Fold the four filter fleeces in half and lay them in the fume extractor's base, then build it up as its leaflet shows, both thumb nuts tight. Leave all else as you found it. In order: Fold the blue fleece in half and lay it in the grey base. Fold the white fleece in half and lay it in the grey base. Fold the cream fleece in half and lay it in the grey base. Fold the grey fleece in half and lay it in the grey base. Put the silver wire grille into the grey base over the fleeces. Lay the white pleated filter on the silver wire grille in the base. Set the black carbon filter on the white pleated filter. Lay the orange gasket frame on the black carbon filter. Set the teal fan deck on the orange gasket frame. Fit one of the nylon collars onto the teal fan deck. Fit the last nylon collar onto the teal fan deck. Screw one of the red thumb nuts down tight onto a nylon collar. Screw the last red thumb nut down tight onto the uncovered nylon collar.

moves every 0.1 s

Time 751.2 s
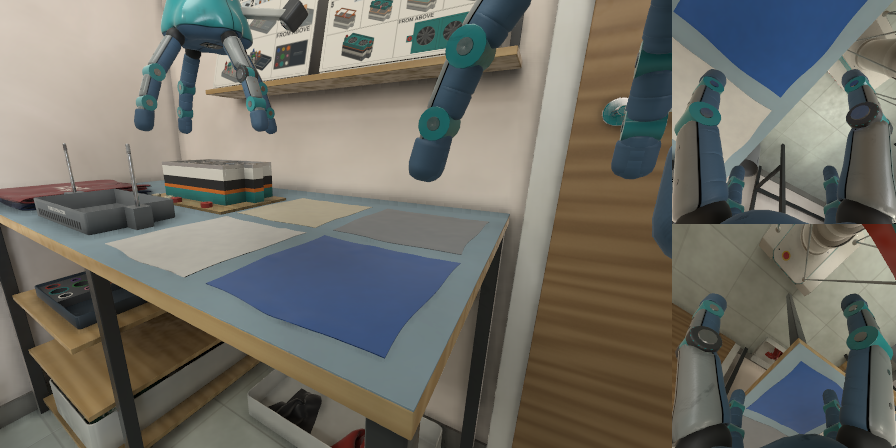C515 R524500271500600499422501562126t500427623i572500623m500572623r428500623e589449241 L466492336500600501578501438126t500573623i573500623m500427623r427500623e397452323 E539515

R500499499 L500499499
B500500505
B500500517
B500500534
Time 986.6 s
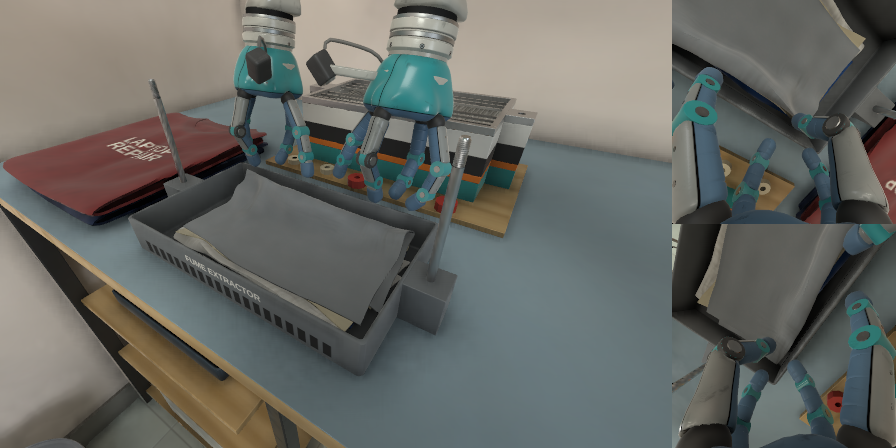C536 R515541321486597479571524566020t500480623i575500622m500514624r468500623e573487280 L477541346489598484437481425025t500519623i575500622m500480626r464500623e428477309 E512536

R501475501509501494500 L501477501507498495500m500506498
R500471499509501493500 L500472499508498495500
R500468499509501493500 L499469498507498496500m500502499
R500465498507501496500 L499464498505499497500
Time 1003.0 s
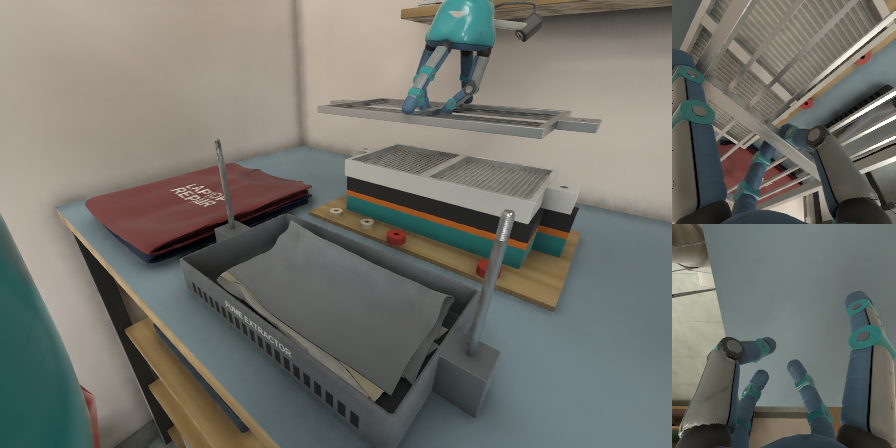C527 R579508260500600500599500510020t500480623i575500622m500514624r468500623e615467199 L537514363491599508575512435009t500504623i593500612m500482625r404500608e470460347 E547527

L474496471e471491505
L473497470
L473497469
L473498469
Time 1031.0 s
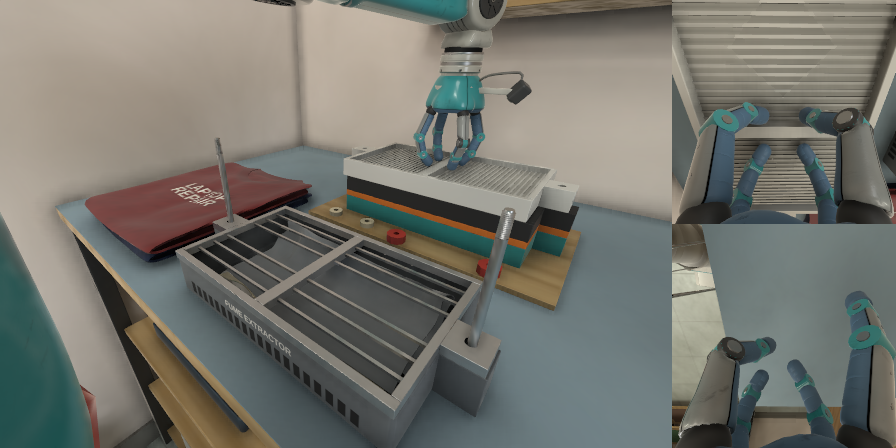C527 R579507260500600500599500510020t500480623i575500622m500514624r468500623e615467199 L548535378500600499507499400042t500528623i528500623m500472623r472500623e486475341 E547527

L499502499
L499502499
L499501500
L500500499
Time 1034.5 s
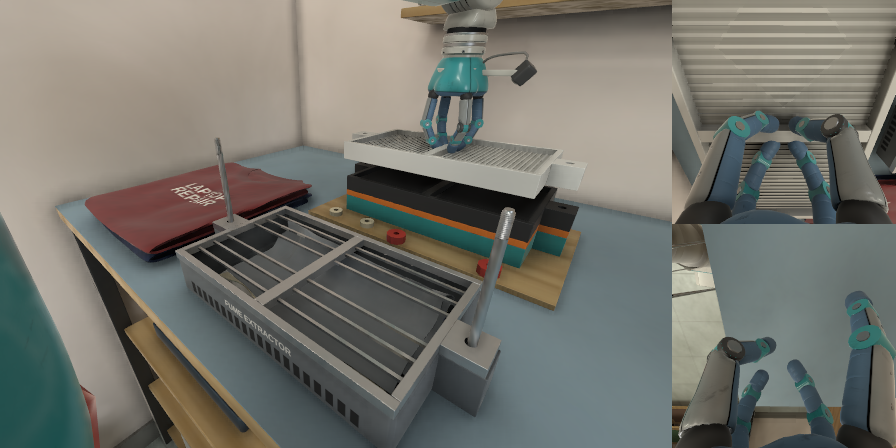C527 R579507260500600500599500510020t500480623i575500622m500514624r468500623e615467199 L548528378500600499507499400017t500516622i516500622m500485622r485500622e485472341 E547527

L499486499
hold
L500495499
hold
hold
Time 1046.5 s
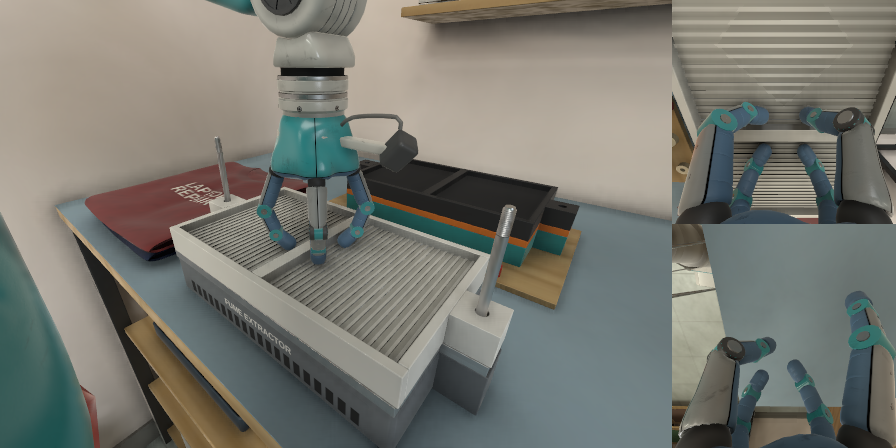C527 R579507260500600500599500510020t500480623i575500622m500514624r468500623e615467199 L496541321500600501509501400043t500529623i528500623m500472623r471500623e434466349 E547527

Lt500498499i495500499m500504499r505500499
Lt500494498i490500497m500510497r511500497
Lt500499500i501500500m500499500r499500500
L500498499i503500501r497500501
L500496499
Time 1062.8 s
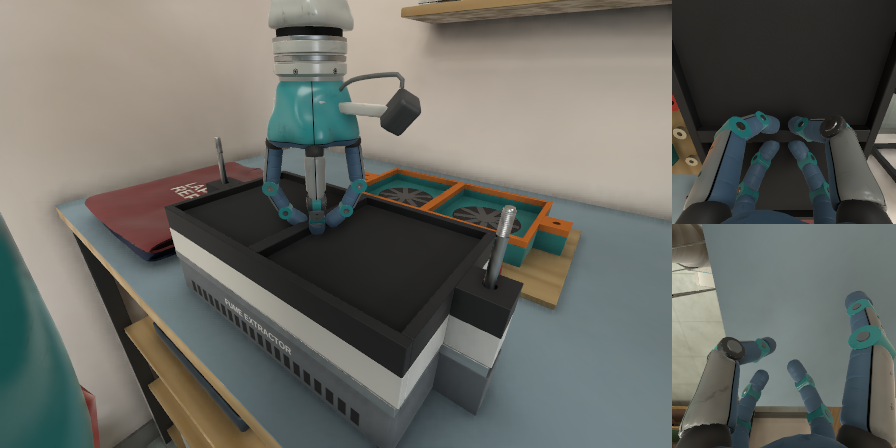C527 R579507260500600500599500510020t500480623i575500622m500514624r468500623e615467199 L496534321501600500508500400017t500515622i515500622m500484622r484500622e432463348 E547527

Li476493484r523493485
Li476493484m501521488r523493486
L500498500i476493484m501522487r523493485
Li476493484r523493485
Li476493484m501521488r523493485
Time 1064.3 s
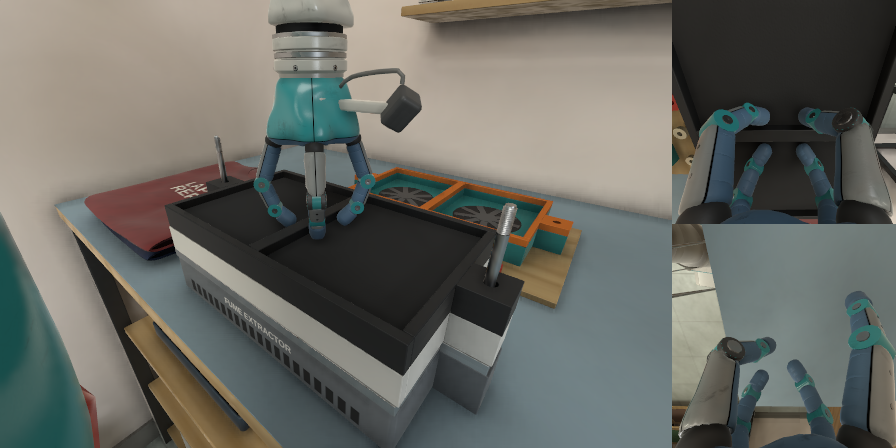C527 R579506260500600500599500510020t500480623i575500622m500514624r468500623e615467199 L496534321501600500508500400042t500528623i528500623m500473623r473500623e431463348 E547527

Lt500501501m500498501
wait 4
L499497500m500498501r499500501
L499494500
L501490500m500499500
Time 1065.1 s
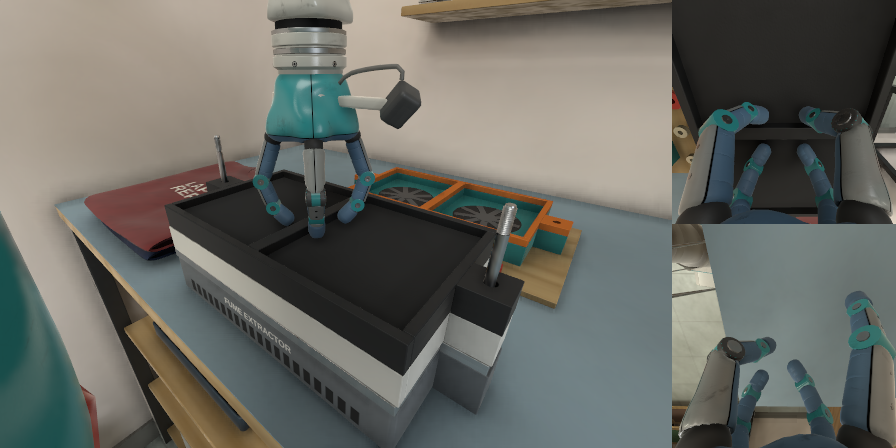C527 R579506260500600500599500510020t500480623i575500622m500514624r468500623e615467199 L496533321501600500508500400044t500528624i528500623m500471624r471500624e431463348 E547527

L502487501r500500499
L502489502m500501500
L501494501m500501500
hold
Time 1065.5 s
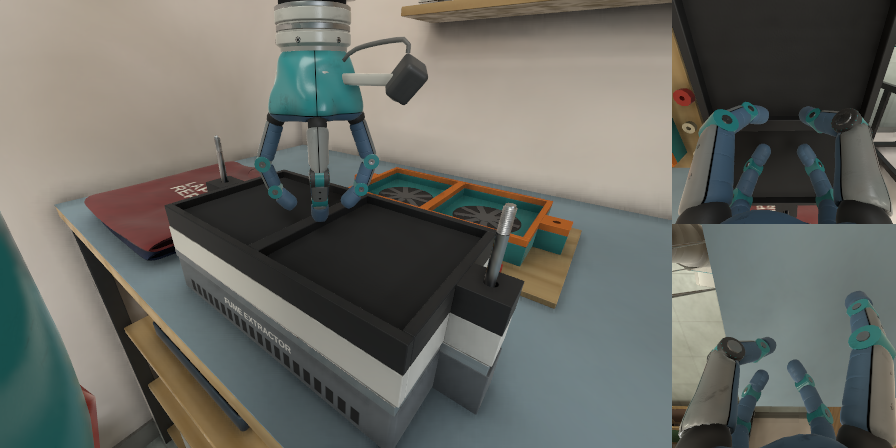C527 R579506260500600500599500510020t500480623i575500622m500514624r468500623e615467199 L497529322501600500508500400043t500528624i528500623m500471623r472500623e431461348 E547527

hold
L507496508
L514493517
L520492522
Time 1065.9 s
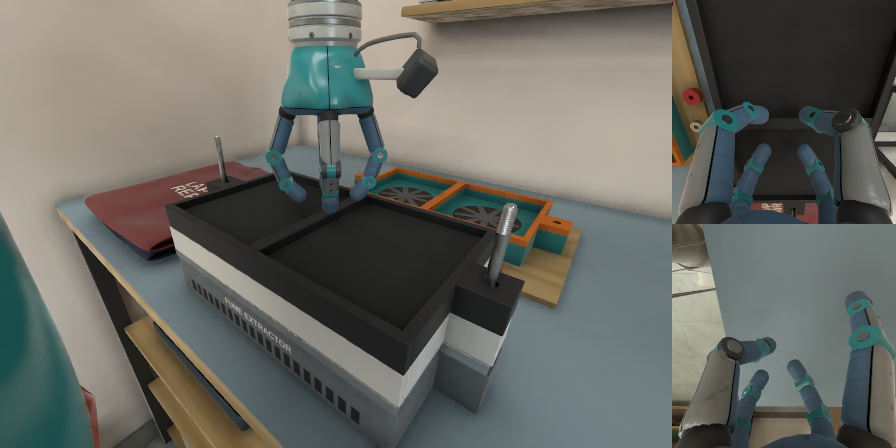C527 R579506260500600500599500510020t500480623i575500622m500514624r468500623e616467199 L500528325501600500508500400043t500528624i528500623m500472623r471500623e433461348 E547527

L523494525
L525496527
L526498528
L528500530e523505503
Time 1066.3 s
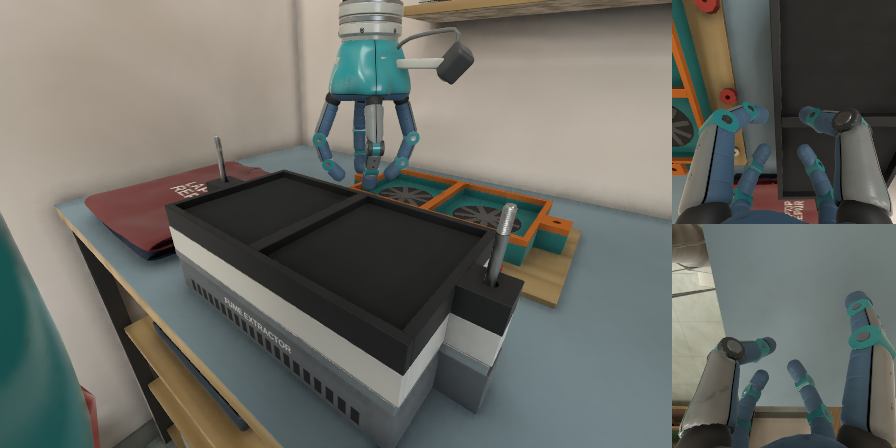C527 R579506260500600500599500510020t500480623i575500622m500514624r468500623e615467199 L509527335501600500508500400043t500528624i528500623m500472623r471500623e440463350 E547527

L529502531501501500500e527503502
L530504531
L530504531
L530504532
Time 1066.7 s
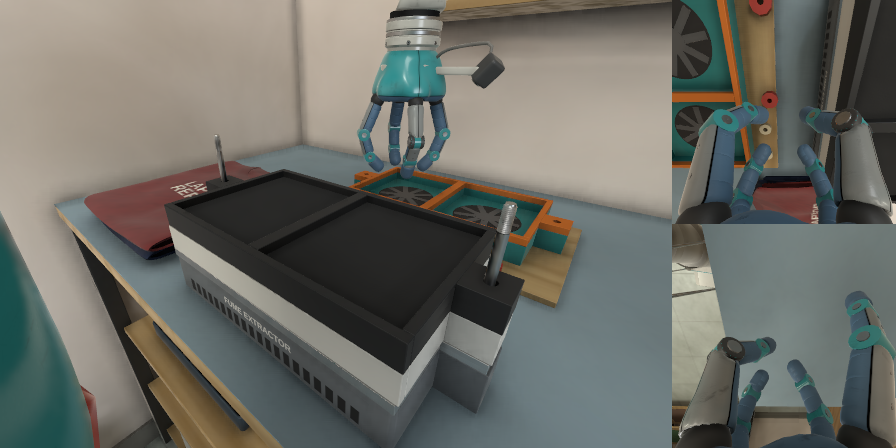C527 R579506260500600500599500510020t500480623i575500622m500514624r468500623e615467199 L524528350500600500507500400043t500528624i528500623m500472623r471500623e452465350 E547527

L530504532
L529505530
L527507529
L523511526
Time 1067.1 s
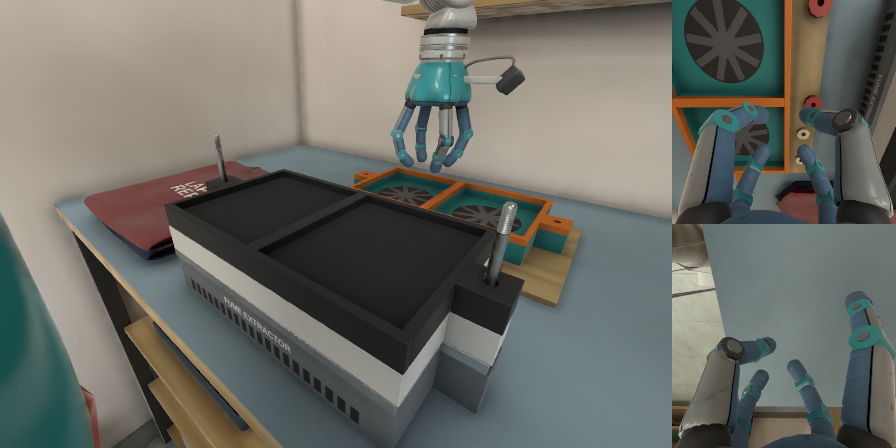C527 R579506260500600500599500510020t500480623i575500622m500514624r468500623e615467199 L537531364500600499507499400043t500528624i528500623m500472623r471500623e467470349 E547527

L520515523
L518518521
L516519519
L514519517
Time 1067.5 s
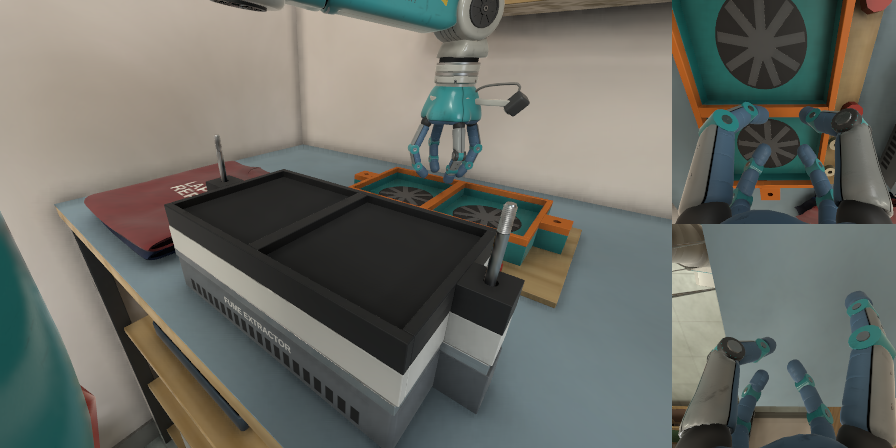C527 R579506260500600500599500510020t500480623i575500622m500514624r468500623e615467199 L545539373500600499507499400043t500528624i528500623m500472623r471500623e480476344 E547527

L511517513
L506513507
L501508503501500500500
L499503501
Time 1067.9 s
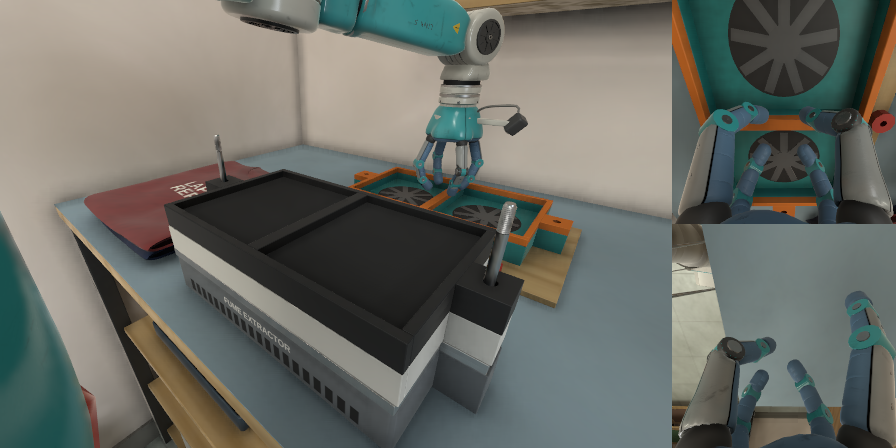C527 R579506260500600500599500510020t500480623i575500622m500514624r468500623e615467199 L549545377500600499507499400043t500528624i528500623m500472623r471500623e487481340 E547527

hold
hold
L500499499
L500501499
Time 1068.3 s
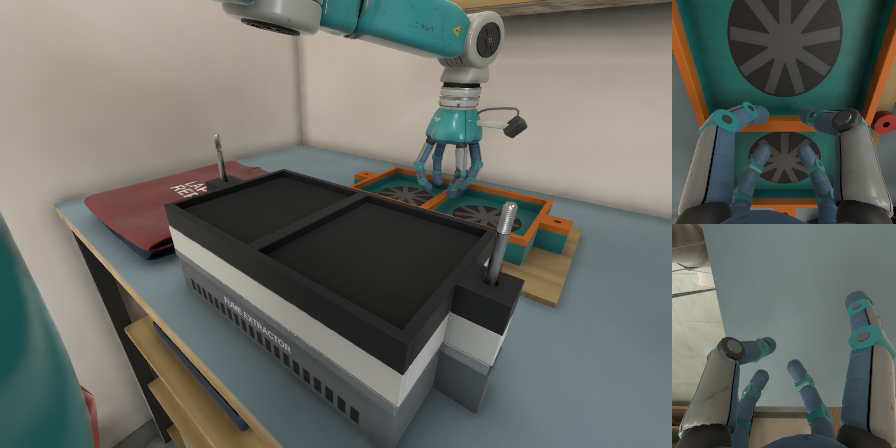C527 R579506260500600500599500510020t500480623i575500622m500514624r468500623e615467199 L549546377500600500507500400043t500528624i528500623m500472623r471500623e487481340 E547527

L500503498
L500504498
L500504499
L500503499
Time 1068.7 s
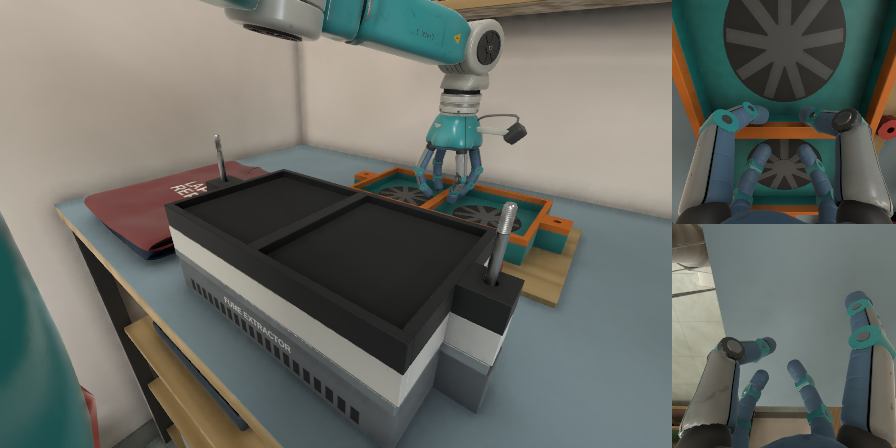C527 R579506260500600500599500510020t500480623i575500622m500514624r468500623e615467199 L549548377500600500507500400043t500528624i528500623m500472623r471500623e488482339 E547527

L500502499
L500502499
L500502499
hold
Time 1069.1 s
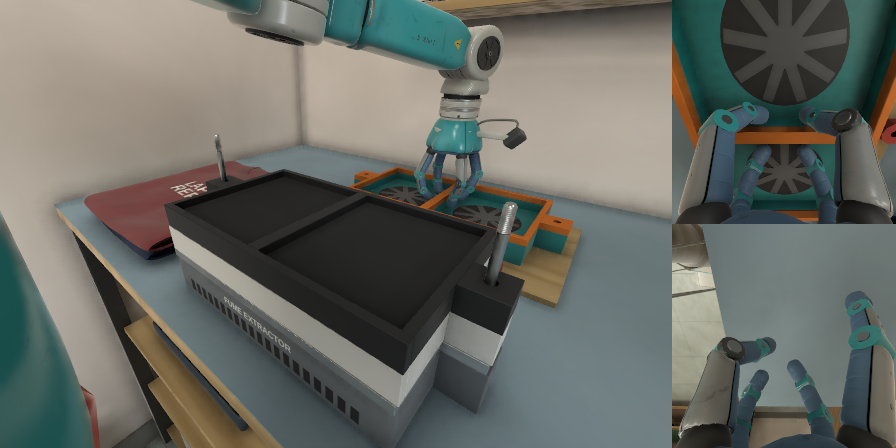C527 R579506260500600500599500510020t500480623i575500622m500514624r468500623e615467199 L549550376500600500507500400043t500528624i528500623m500472623r471500623e489483339 E547527

hold
L499498500
hold
Lt500496500i496500500m500504500r502500501
Lt500494500i494500500m500506500r504500501
Lt500494500
Lt500494500i494500500m500506500r506500500
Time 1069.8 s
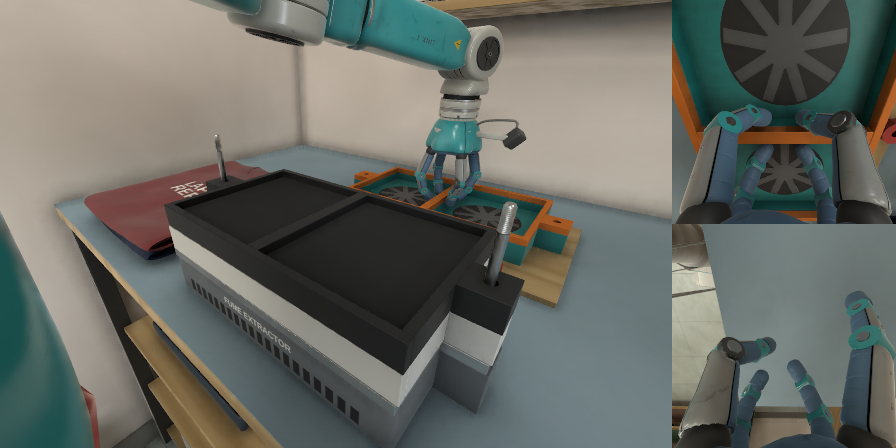C527 R579506260500600500599500510020t500480623i575500622m500514624r468500623e615467199 L549550377500600500507500400034t500523624i524500623m500476624r474500624e489483339 E547527

Lt500494500i494500500m500506500r506500500
Lt500494500i494500500m500506500r506500500
Lt500494500i494500500m500506500r506500500
Lt500494499i494500499m500506499r506500499
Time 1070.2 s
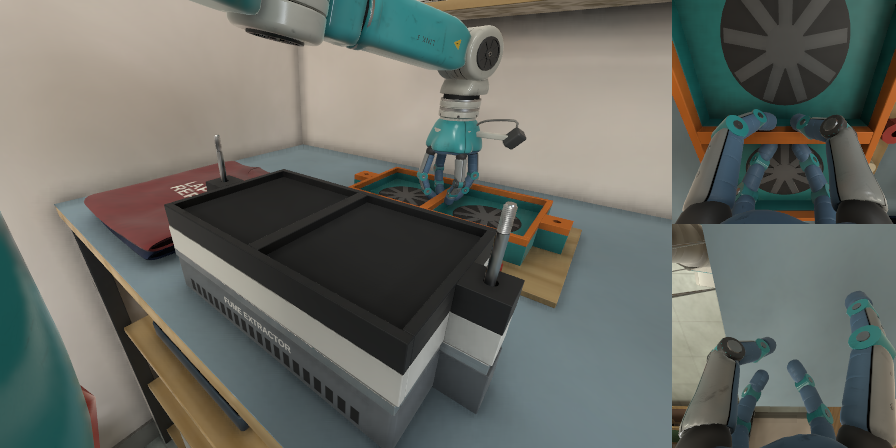C527 R579506260500600500599500510020t500480623i575500622m500514624r468500623e615467199 L549550377500600500507500400022t500517624i518500624m500481624r480500624e489483339 E547527

Lt500499499i494500499m500501499r506500499
Lt500496498i496500498m500505498r504500498
Lt500491496i490500495m500512494r510500495
Lt500486494i483500491m500519491r517500492
Lt500486493i481500490m500521489r519500490
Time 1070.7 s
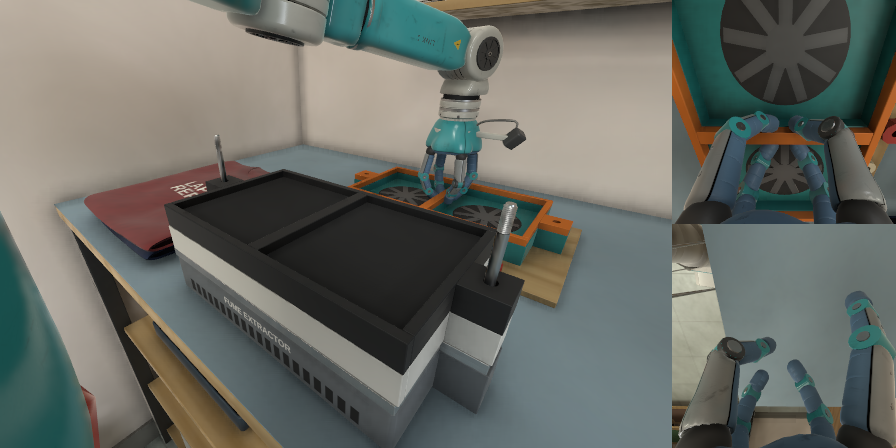C527 R579506260500600500599500510020t500480623i575500622m500514624r468500623e615467199 L549550377500600500507500400018t500515623i516500623m500483623r483500623e489483339 E547527

hold
Lm500519490
Lr517500491
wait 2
L499496499
L499494499
L499491499
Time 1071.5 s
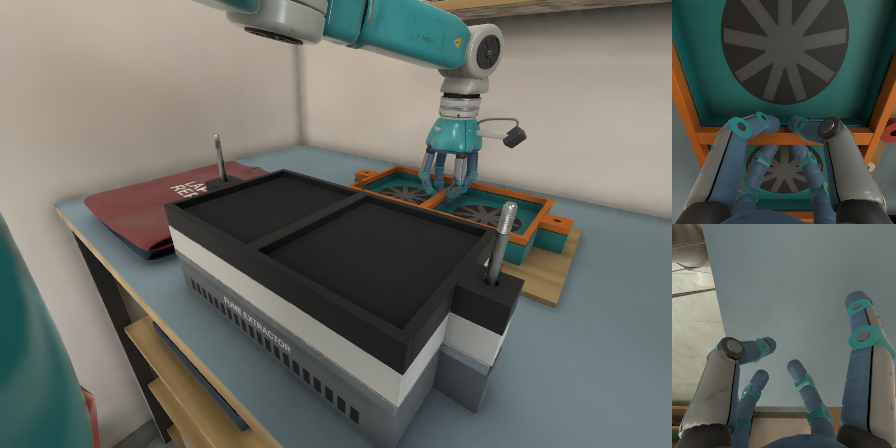C527 R579506260500600500599500510020t500480623i575500622m500514624r468500623e615467199 L549549377500600500507500400017t500515623i515500623m500484623r484500623e488483339 E547527

L500490499
L500488500
L499487500
L499486499
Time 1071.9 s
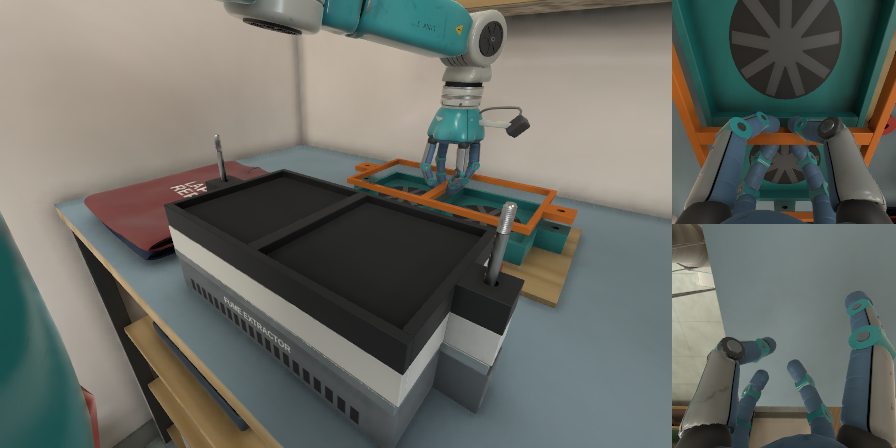C527 R579506260500600500599500510020t500480623i575500622m500514624r468500623e615467199 L549545377500600500507500400017t500515623i515500623m500484623r484500623e487481340 E547527

L499485499
L499485499
L499486499
L499491500
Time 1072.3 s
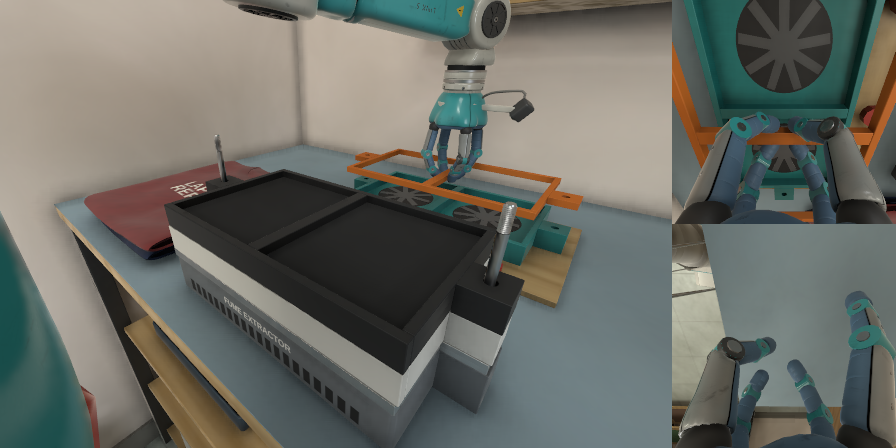C527 R579506260500600500599500510020t500480623i575500622m500514624r468500623e615467199 L549539376500600500507500400017t500515623i515500623m500484623r484500623e486478341 E547527

hold
hold
hold
L499493498
L498487497
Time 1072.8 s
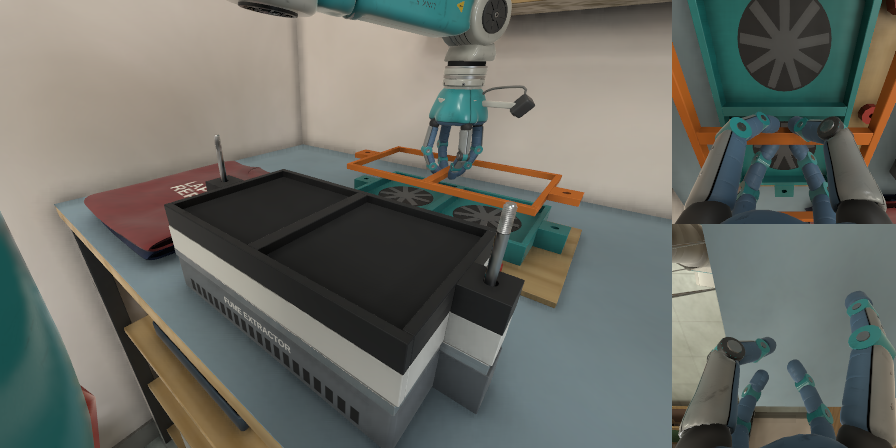C527 R579506260500600500599500510020t500480623i575500622m500514624r468500623e615467199 L549538376500600500507500400017t500515623i515500623m500484623r484500623e486477341 E547527

L496480496
L495476495
L495474495
L494475494
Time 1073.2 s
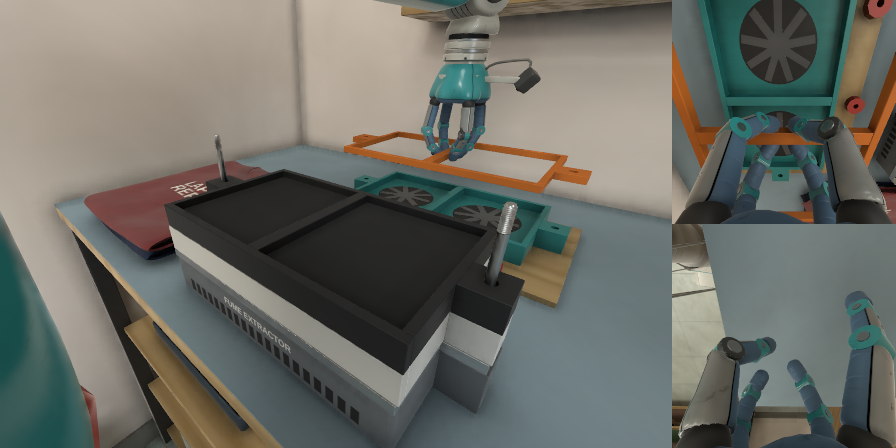C527 R579506260500600500599500510020t500480623i575500622m500514624r468500623e615467199 L547529375500600500507500400017t500515623i515500623m500484623r484500623e482472343 E547527

L492477492
L488479489
L485481485
L482483482500499500500
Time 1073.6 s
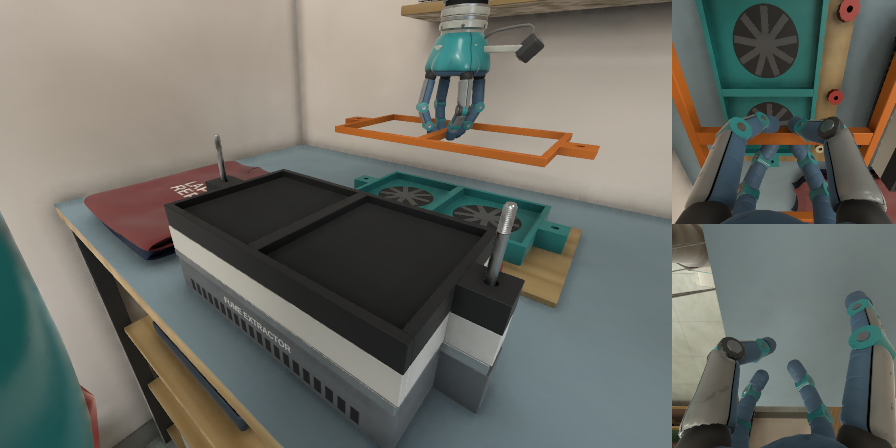C527 R579506260500600500599500510020t500480623i575500622m500514624r468500623e615467199 L543521370500600500507500400017t500515623i515500623m500484623r484500623e474467346 E547527

L481484481
L481484481
L481484481
L481485480
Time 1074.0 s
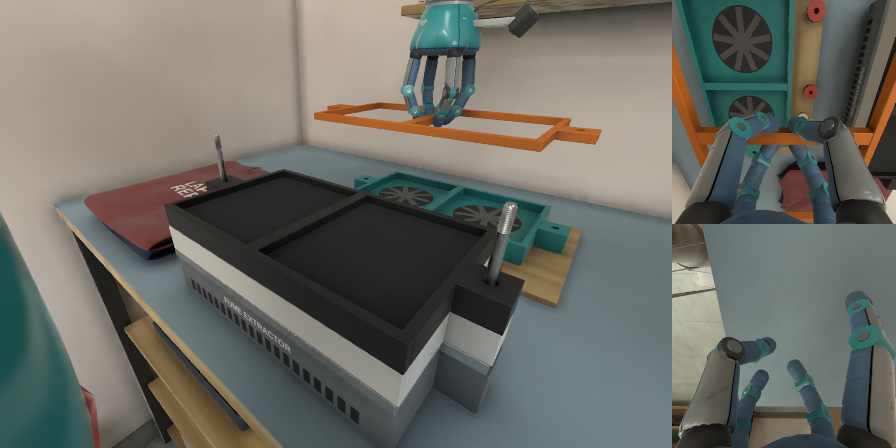C527 R579506260500600500599500510020t500480623i575500622m500514624r468500623e615467199 L536516363500600501508501400017t500515623i515500623m500484623r484500623e463462349 E547527

L480489479
L479492478499499501500
L478495478
L477497477e477492500
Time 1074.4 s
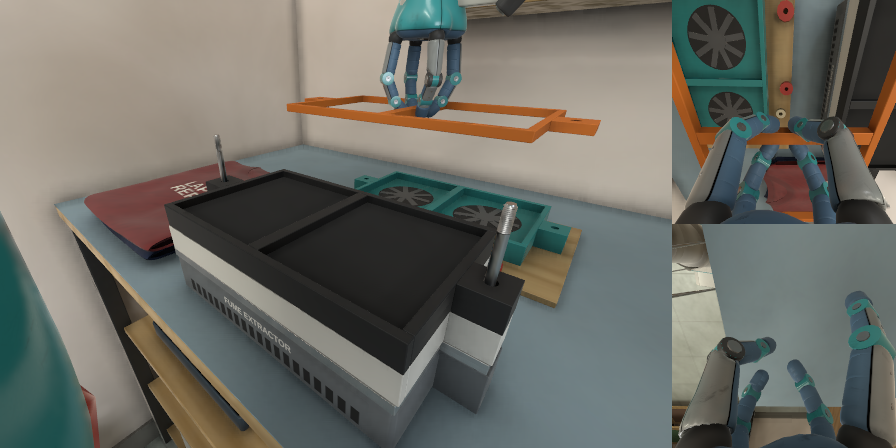C527 R579506260500600500599500510020t500480623i575500622m500514624r468500623e615467199 L526512353500600500509500400017t500515623i515500623m500484623r484500623e454460349 E547527

L477498476
L478497476
L478498476
L478498477
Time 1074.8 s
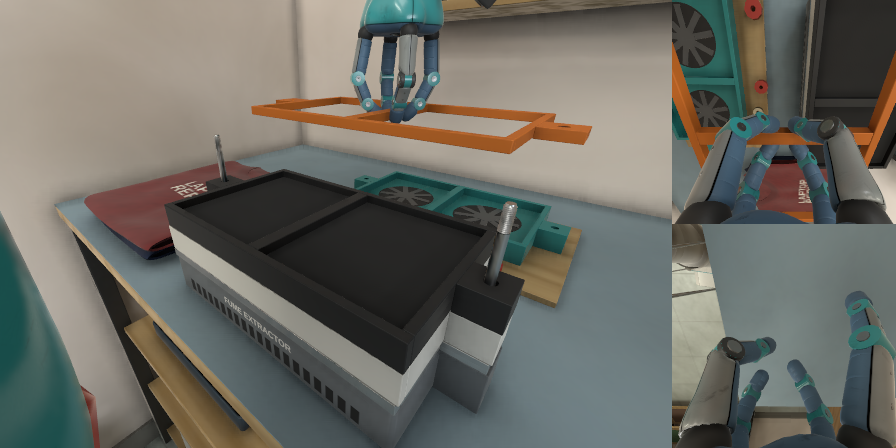C527 R579506260500600500599500510020t500480623i575500622m500514624r468500623e615467199 L516512343500600500509500400017t500515623i515500623m500484623r484500623e445457349 E547527

L478497477
L478497476
L479498477
L481499479
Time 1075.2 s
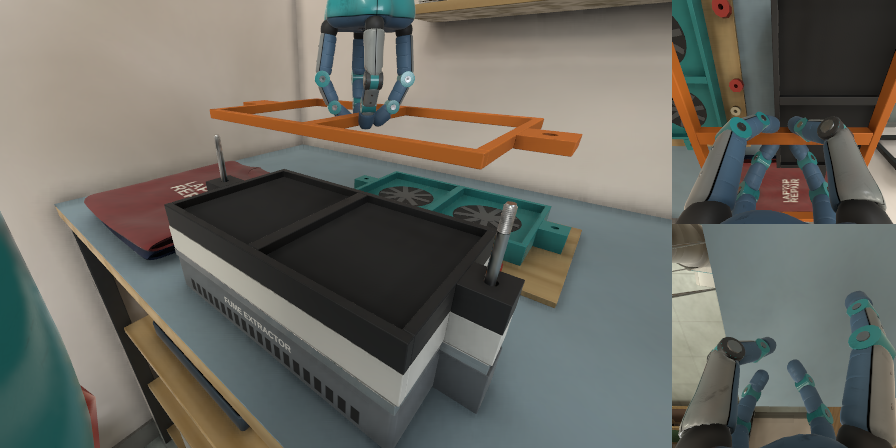C527 R579506260500600500599500510020t500480623i575500622m500514624r468500623e615467199 L507512334500600500509500400017t500515623i515500623m500484623r484500623e437456348 E547527

L483500481499499500500
L484500482
L484500482500500500500
L485501483
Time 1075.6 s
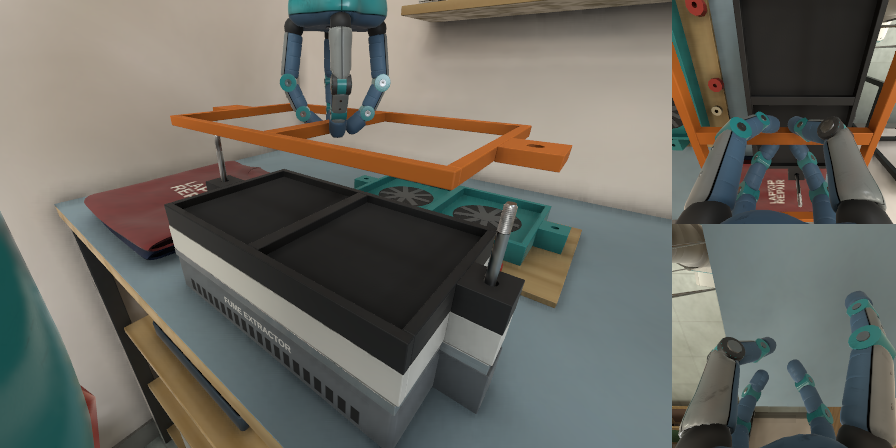C527 R579506260500600500599500510020t500480623i575500622m500514624r468500623e615467199 L501512327500600500509500400017t500515623i515500623m500484623r484500623e431455347 E547527

L488502487
L492503490
L495503494
L497502497
